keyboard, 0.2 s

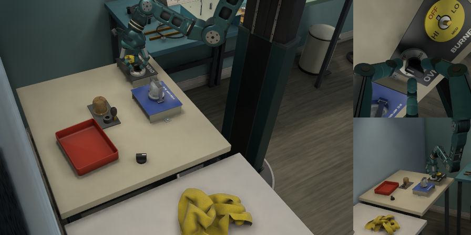R -137 810 1229, 4 100 3, 85 -5 52, 36, tips 0 -26 152, 23 13 152, -23 13 152. Base. Camera 896, 2 67 75, 100 -4 0

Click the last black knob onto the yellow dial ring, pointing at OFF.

> a2 r15 s6 q1
